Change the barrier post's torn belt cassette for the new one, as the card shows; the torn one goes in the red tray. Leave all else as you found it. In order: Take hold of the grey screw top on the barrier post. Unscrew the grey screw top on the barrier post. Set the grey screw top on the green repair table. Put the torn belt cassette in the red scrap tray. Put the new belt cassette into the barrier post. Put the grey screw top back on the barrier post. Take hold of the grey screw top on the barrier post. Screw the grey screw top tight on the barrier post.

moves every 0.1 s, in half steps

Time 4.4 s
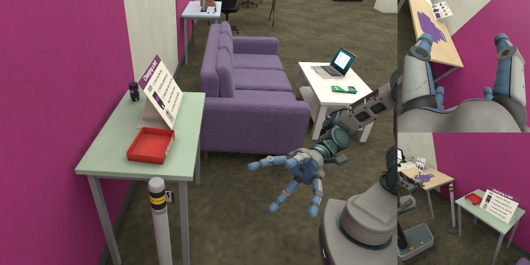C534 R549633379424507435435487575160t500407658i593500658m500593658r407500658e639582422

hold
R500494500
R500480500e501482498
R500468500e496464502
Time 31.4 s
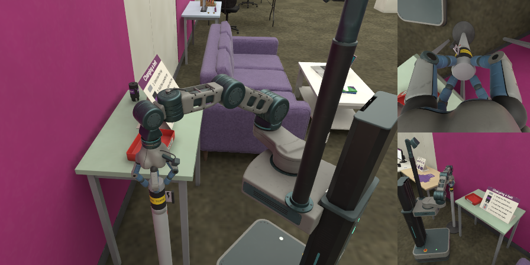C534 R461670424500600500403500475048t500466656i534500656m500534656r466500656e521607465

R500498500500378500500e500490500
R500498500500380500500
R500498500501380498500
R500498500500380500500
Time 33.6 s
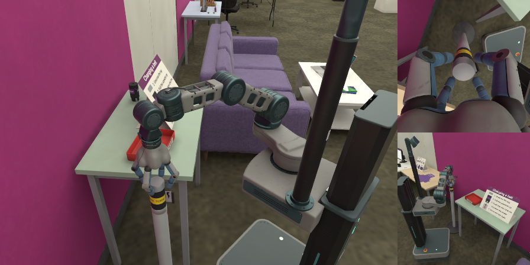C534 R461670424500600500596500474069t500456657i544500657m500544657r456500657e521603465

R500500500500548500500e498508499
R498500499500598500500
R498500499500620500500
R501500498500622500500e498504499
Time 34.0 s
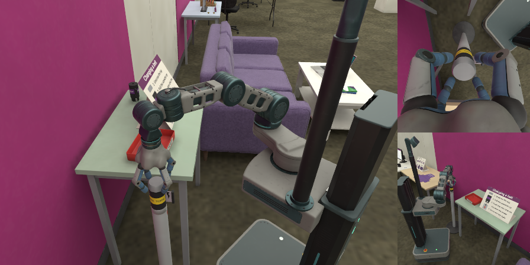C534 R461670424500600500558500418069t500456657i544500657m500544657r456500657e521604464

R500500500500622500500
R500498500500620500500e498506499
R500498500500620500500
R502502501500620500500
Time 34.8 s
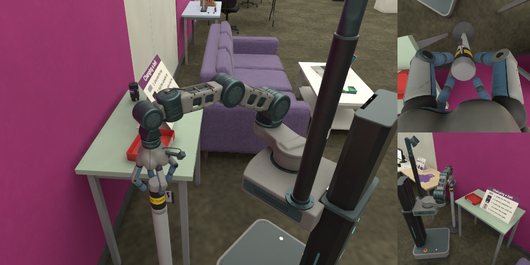C534 R461670424500600500408500462069t500456657i544500657m500544657r456500657e521605464

R500500500500620500500
R501502498500620500500e500500503
R499498502499622502500
R502498501500622500500
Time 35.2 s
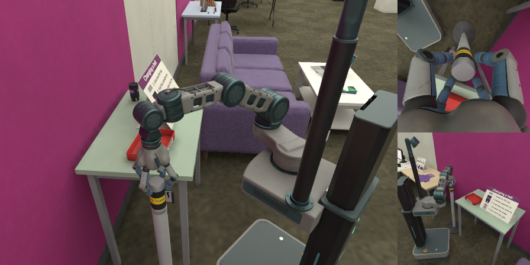C534 R461670424500600500413500549069t500456657i544500657m500544657r456500657e521605464

R500496500500620500500t500499500
R500502500500620500500
R499500502499620502500e500502500
R502498501499620502500
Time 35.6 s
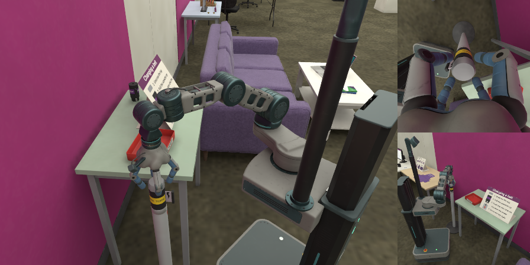C534 R461670424500600500483500599070t500455657i544500657m500544657r456500657e521604464

R500500500500622500500t500504500i493500499m500493499r507500499
R501502498500616500500i495500500m500495500r504500500
R500500500500586500500t500508500i492500500m500493500r507500500
R502498501500554500500t500510498i485500496m500485496r515500496
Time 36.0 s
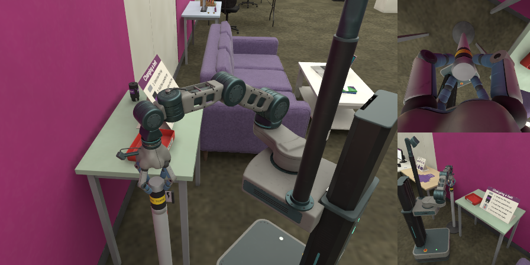C534 R461670424500600500553500585056t500462657i537500657m500538657r462500657e521604464

R500500500500538500500t500503500i497500500m500497500r503500500
R500500500500534500500t500501500i498500500m500499500r502500500
R500500500500534500500t500513496i480500493m500481493r520500493e498510499
R498500499500534500500t500524490i463500482m500464482r536500482e503536497
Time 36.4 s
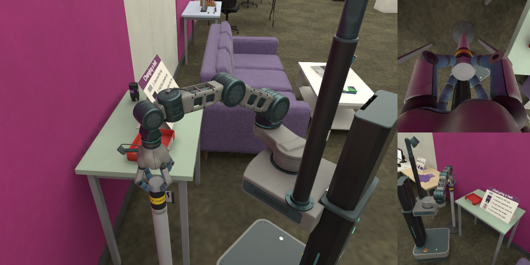C534 R461670424500600500573500568050t500465656i534500657m500534656r466500657e521605464

R500500500500530500500t500528487i458500476m500459477r542500476e504560493
R500500500499518502500t500525488i461500478m500462479r539500478
Rt500523489i463500480m500464480r536500480
Rt500522490i465500481m500465481r535500481
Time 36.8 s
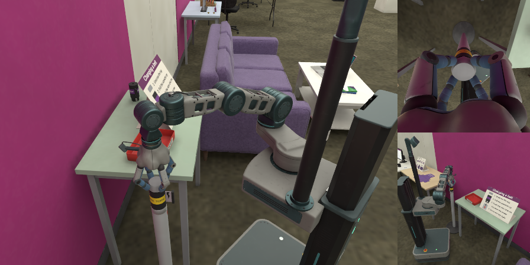C534 R461670424500600500580500559048t500466656i534500657m500533656r466500656e521612463

Rt500521491i465500482m500466482r534500482
R500498500500484500500i466500482m500467483r534500483
R500498500500440500500
R500498500500400500500t500520491r533500483e498468506
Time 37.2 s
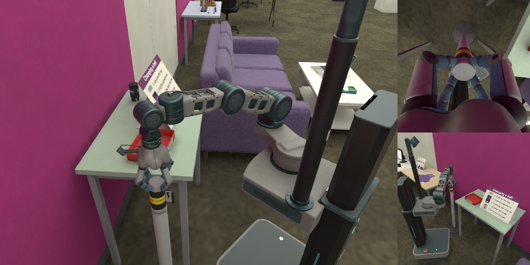C534 R461670424500600500560500580048t500466656i534500657m500533656r466500657e521611464

R500498500500382500500i467500483e500458506
R500498500500378500500m500467484
R500498500500378500500
R500498500498378499500t500521491i466500482m500466483r534500482e498502506
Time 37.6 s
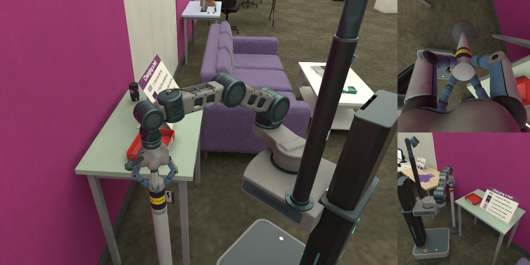C534 R461670424500600500475499597048t500466656i534500657m500533656r466500656e521605464

R500498500498380499500
R500498500500380500500
R500500500500378500500e502504501
R500498500498378499500
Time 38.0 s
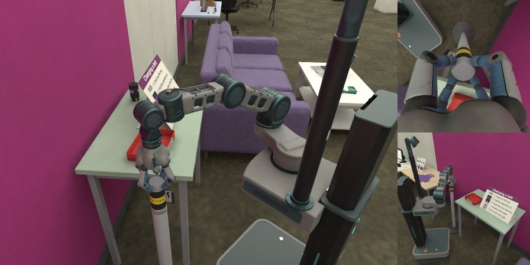C534 R461670424500600500409500541048t500466656i534500657m500533656r466500656e521606464

R500498500498380499500
R500500500500380500500
R500498500500378500500e500494497
R500498500501378498500
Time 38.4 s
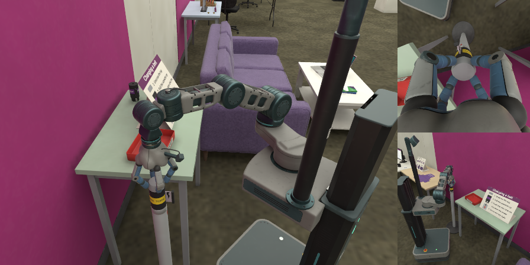C534 R461670424500600500411500454048t500466656i534500657m500533656r466500656e521607465

R500500500501380498500
R500498500500380500500
R500498500500380500500e503494500
R500498500502380501500
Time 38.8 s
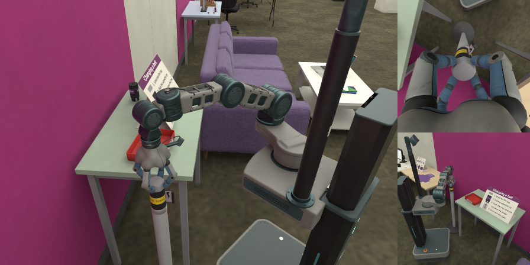C534 R461670424500600500480500402048t500466656i534500657m500533656r466500656e520606465

R500498500502380501500
R500498500500378500500e502498501
R500498500500378500500
R500498500502380501500t500514495i476500490m500477490r523500490
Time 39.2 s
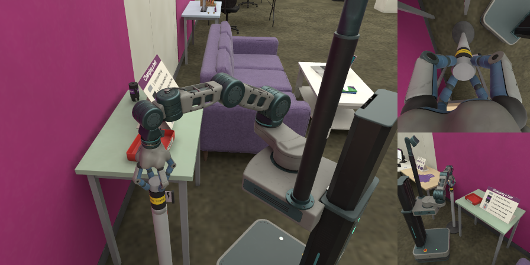C534 R461670424501600500564500423048t500466656i534500657m500533656r466500656e520605465

R500498500502380501500t500503499i494500498m500494498r506500498
R500498500500394500500t500498500i502500500m500501500r498500500
R500500500500438500500t500497500i503500500m500503500r497500500
Rt500494500i507500500m500507500r493500500
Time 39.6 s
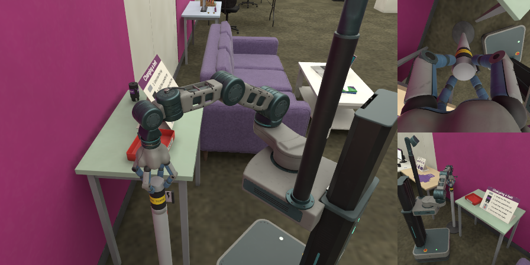C534 R461670424500600500597500474055t500463656i537500657m500537657r463500657e520603464

Rt500492501i509500500m500509500r492500500
Rt500494501i507500500
Rm500504501r497500501
R500500500500528500500
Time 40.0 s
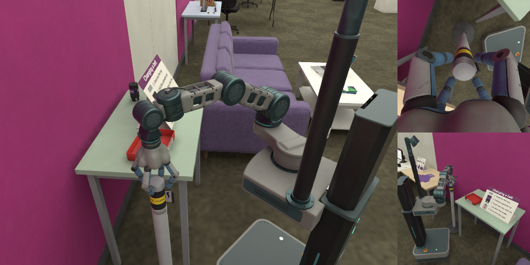C534 R461670424500600500596500471069t500456657i545500657m500545657r456500657e521603464

R500500500500574500500
R500500500500606500500r499500500e503504503
R500500500500614500500
R500500500500614500500e502508501
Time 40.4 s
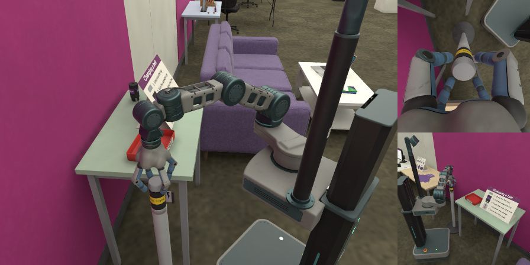C534 R461670424500600500550500414070t500456657i545500657m500545658r455500658e521603464

R500498500500614500500
R502500501500614500500
R502500501500614500500e500504500
R500500500500614500500
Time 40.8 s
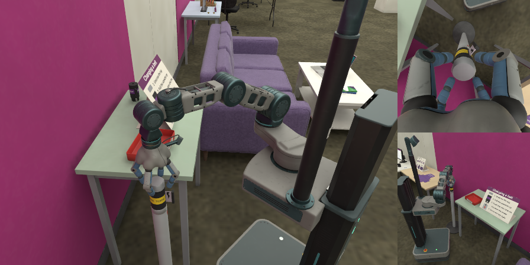C534 R461670424500600500468500405070t500456657i545500657m500545658r455500657e521604464

R500500500500616500500
R500500500498616499500
R499500502498614499500
R499500502500614500500e502500501
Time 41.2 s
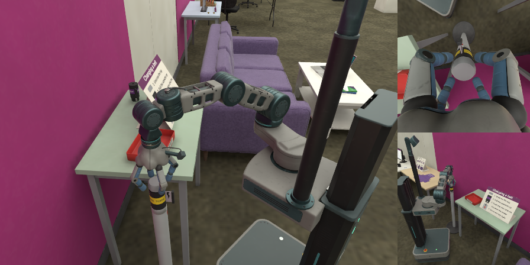C534 R461670424500600500408500462070t500456657i545500657m500545658r455500657e520604464

R500500500500614500500
R503500500500614500500
R500500500500614500500
R500498500500614500500
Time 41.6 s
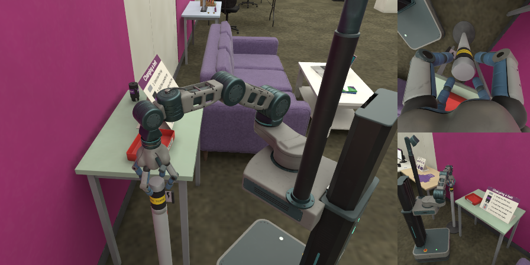C534 R461670424500600500410500544070t500456657i545500657m500545658r455500657e521603464

R500498500499614502500m500498500r501500500e503502503
R499500502499614502500t500502500i497500500m500496499r504500499
R500500500500614500500t500507499i489500498m500488497r512500497
R500498500500616500500t500511500i489500500m500490500r511500500
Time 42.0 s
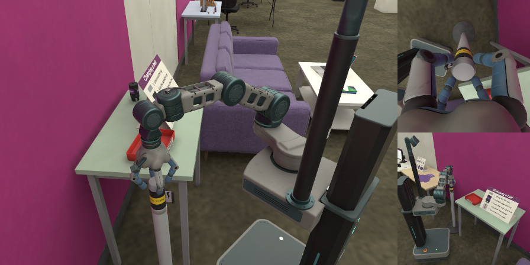C534 R461670424500600500474500596058t500461657i539500656m500538656r462500656e521604464

R500500500500614500500t500505499i492500498m500492498r508500498
R500500500499584502500t500513495i479500492m500478492r522500492
R500500500500540500500t500524489i464500481m500462480r537500480
Rt500526487i461500478m500459476r541500476
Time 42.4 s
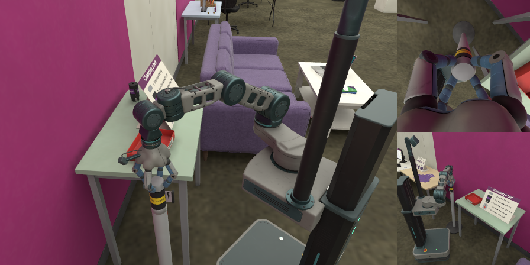C534 R461670424500600500523500597049t500465655i534500655m500534656r466500656e521603464

Rr540500477
Rt500525488
R500498500499470502500e500506500
R500498500499424502500
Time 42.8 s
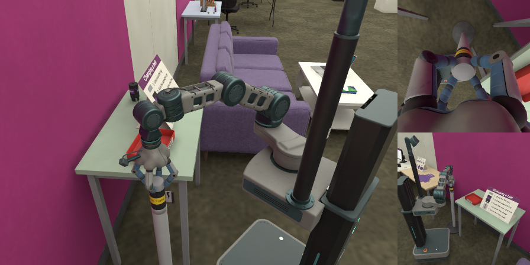C534 R461670424500600500507500600049t500466655i534500655m500534656r466500656e521604464

R500498500500394500500
R500498500500386500500e497500500
R500498500498386499500
R500498500498386499500
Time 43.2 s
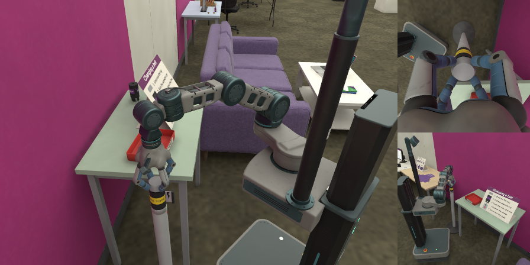C534 R461670424500600500431500572048t500466655i534500655m500533656r466500656e521604464

R500498500500384500500
R500498500500384500500e498504499
R500498500500386500500
R500498500500386500500e500504500
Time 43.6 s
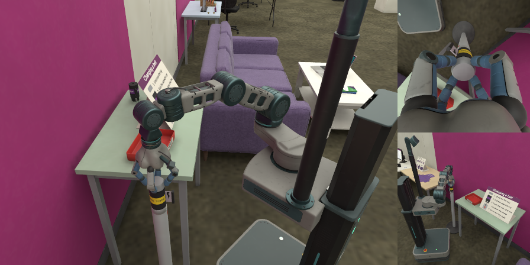C534 R461670424500600500400500495049t500466655i534500655m500534656r466500656e521604464

R500498500500386500500
R500498500501386498500e498504499
R500498500501386498500
R500496500500386500500e500506500
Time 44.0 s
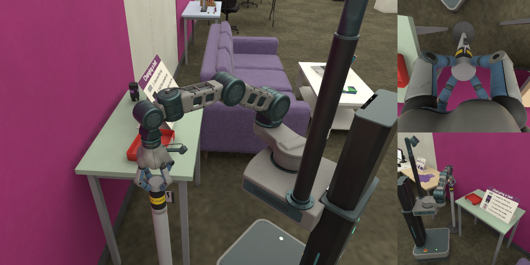C534 R461670424500600500437500422049t500466655i534500655m500533656r466500656e521604464

R500496500500384500500
R500496500500384500500
R500494500501386498500
R500494500502386501500
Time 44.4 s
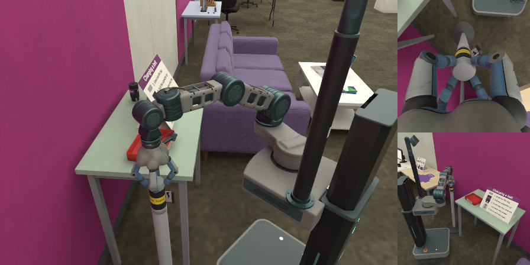C534 R461670424501600500518500402049t500466655i534500655m500534656r466500656e520604465

R500492500502386501500e503498497
R500492500500386500500e497498497
R500492500500386500500
R500490500500386503500
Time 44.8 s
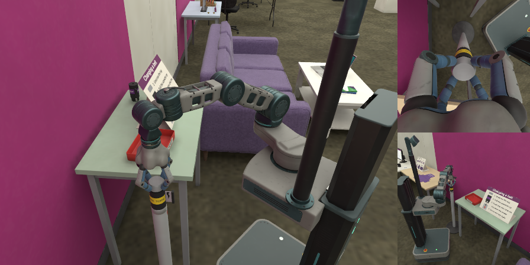C534 R461670424500600500585500448049t500466655i534500655m500534656r466500656e520604465

R500490500500414503500t500524489
R500490500500460500500
hold
hold
R500492500t500523490i463500480m499461478r539500478
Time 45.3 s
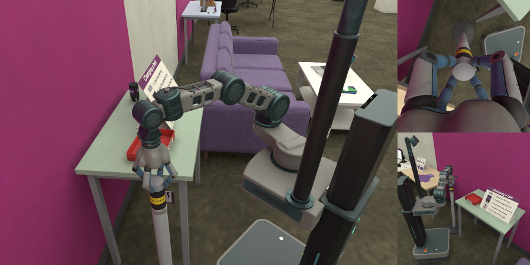C534 R461670424501600500597499474049t500466655i534500655m500534656r466500656e520603464

R500494500t500511496i481500493m500480492r520500492
R500498500t500499500i501500500m500501500r499500500
Rt500498500i502500500m500502500r498500500
Rt500496500i504500500m500504500r496500500
Rt500496500i503500500m500503500r497500500
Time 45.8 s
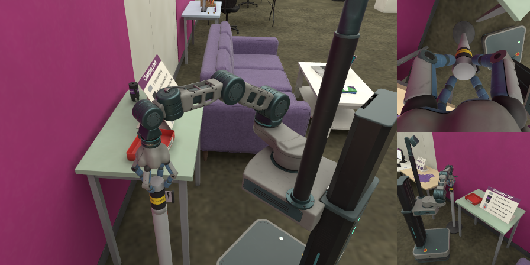C534 R461670424500600500596500474057t500462655i538500656m500538656r462500656e521603464

Rt500498500
Rt500498500i503500500m500504500r497500500
Rt500497502i504500501m500504501r496500501
R500502500500508500500t500496502i504500501m500504501r496500501
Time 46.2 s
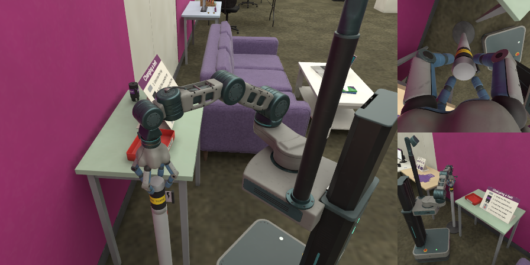C534 R461670424500600500596500473064t500458657i541500656m500542657r459500657e521603464

R500502500500548500500i503500501m500503501r496500501e500504500
R502500501500592500500t500498500
R502498501500614500500i502500500e498508499
R500498500500616500500t500499500m500501500
